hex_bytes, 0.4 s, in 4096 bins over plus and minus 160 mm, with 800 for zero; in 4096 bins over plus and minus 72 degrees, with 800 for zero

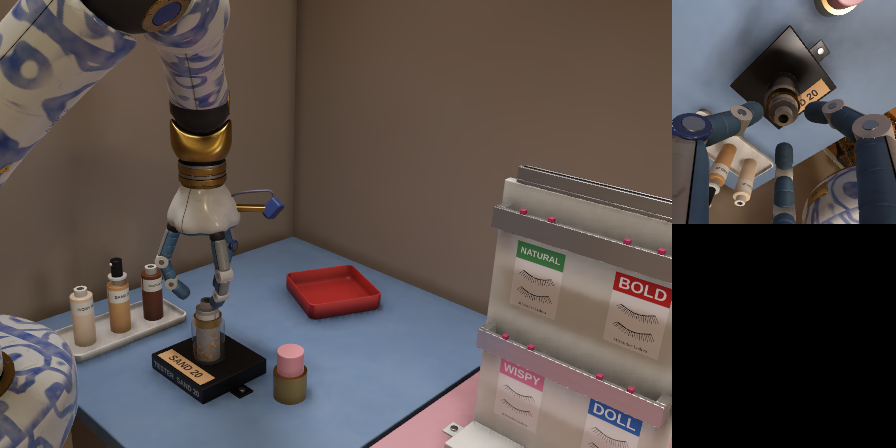R -158 413 832, 0 100 0, -42 0 -91, 42, tips 0 -29 147, 25 15 147, -25 15 147. Base. Camera 543, 1 35 94, 100 -4 0

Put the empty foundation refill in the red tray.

7FF7F191D800800800C548008427FE7BE7DA80185B7CC801800800800
